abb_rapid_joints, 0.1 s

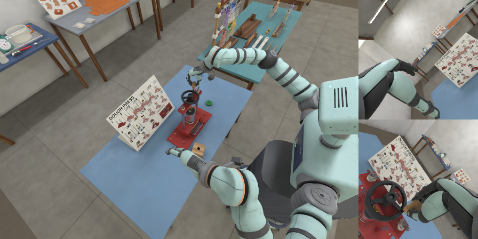R joints 116 50 -73 67 109 -92 68, 675 -137 378, 0 0 -100, 100 6 0, 16, tips 13 23 104, 18 52 106, 4 52 105. L joints 101 96 -47 103 112 -79 51, 547 313 500, 40 -9 -91, -89 19 -41, 81, tips 13 10 103, 18 -89 104, 3 -89 105. Torso joints 176. Base. Camera 459 478 1019, 26 -49 -83, -92 -40 -5
T_ROB_R: MoveAbsJ [115.7,50.2,-73.1,67.3,108.6,-92.2,68.2], vmax, fine, tool0;
T_ROB_R: g_MoveTo 16.1;
T_ROB_R: Set_thumb [13.0,23.3,104.4];
T_ROB_R: Set_index [18.1,51.6,105.7];
T_ROB_R: Set_middle [3.6,52.3,104.9];
T_ROB_L: MoveAbsJ [101.4,95.6,-46.8,103.0,111.7,-78.8,50.6], vmax, fine, tool0;
T_ROB_L: g_MoveTo 80.6;
T_ROB_L: Set_thumb [12.9,10.4,103.2];
T_ROB_L: Set_index [18.1,-89.3,104.1];
T_ROB_L: Set_middle [3.4,-89.2,105.2];
Set_torso [176.5];
Set_base [0.0,0.0,0.0];

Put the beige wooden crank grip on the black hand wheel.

T_ROB_R: MoveAbsJ [115.4,50.0,-73.2,67.1,108.3,-91.7,68.7], vmax, fine, tool0;
T_ROB_R: g_MoveTo 1.4;
T_ROB_R: Set_thumb [14.8,39.6,99.5];
T_ROB_R: Set_index [17.1,39.5,101.8];
T_ROB_R: Set_middle [3.8,48.0,103.2];
T_ROB_L: g_MoveTo 80.5;
T_ROB_L: Set_thumb [13.1,10.2,103.4];
T_ROB_L: Set_index [18.0,-89.4,104.6];
T_ROB_L: Set_middle [3.5,-89.4,105.2];
Set_base [0.1,-0.2,0.0];
